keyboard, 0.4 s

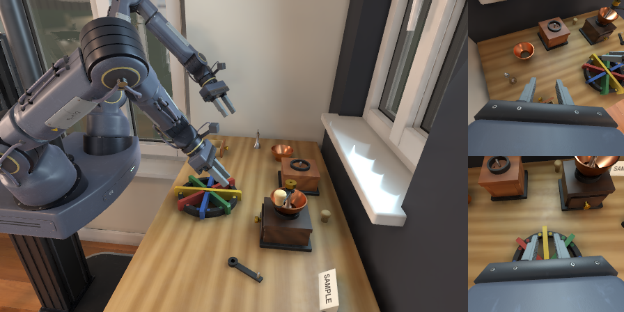R -17 447 700, 65 76 -6, -8 0 -100, 31. L -12 343 1008, 58 71 -40, -57 0 -82, 40. Base. Camera 529, 1 47 88, 100 -3 0

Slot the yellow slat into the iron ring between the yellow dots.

R> a56 r65 s20 z48
